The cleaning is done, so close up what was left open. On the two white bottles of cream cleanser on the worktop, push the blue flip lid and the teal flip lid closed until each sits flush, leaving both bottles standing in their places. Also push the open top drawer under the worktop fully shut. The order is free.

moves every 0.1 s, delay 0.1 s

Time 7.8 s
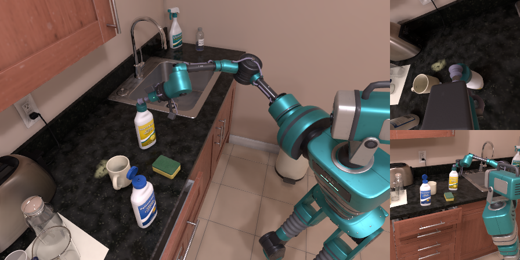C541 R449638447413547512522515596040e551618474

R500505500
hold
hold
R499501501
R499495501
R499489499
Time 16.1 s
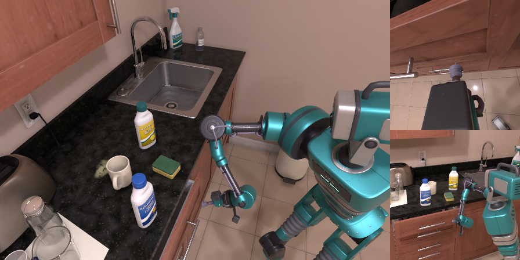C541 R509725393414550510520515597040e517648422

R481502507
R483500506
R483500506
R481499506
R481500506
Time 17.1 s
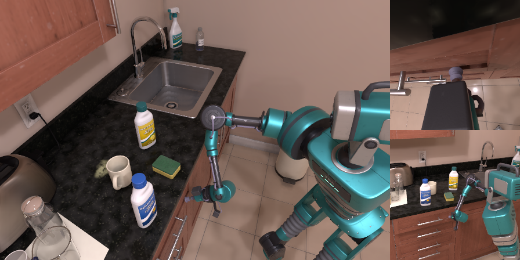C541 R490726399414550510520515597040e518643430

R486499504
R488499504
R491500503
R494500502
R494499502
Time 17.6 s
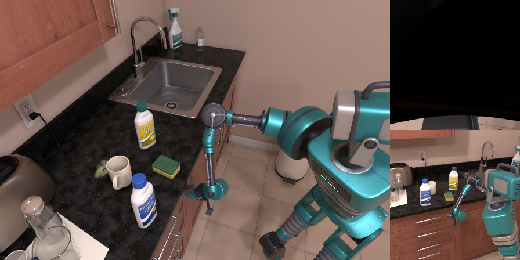C541 R484726401414550510520515597040e518642432

R494500502
hold
hold
hold
R504500498
R512499495
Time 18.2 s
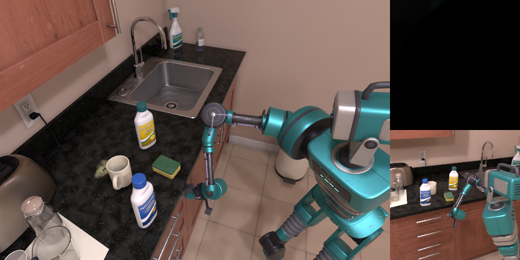C541 R483726402414550510520515597040e519641432

R522498492
R529495490
R532493489
R531492489
R525493491
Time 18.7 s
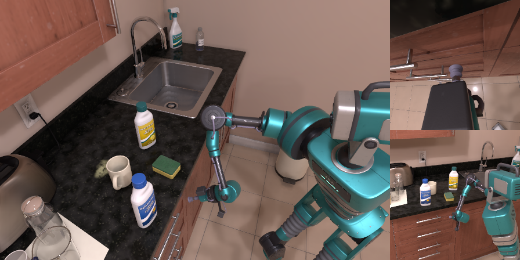C541 R497723397414550510520515597040e518642429

R517495493
R508497496
R503499499
hold
hold
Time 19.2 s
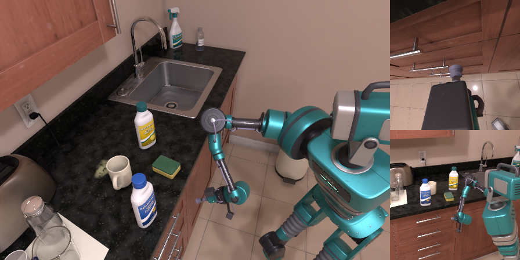C541 R504721395414550510520515597040e517642425

hold
hold
hold
hold
hold
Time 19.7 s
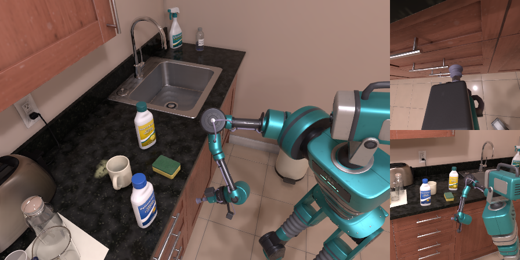C541 R504721395414550510520515597040e517642425

hold
hold
hold
hold
hold
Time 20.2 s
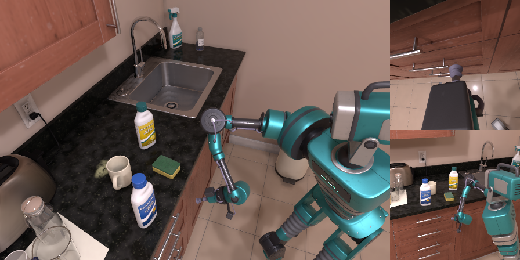C541 R504721395414550510520515597040e517642425

done
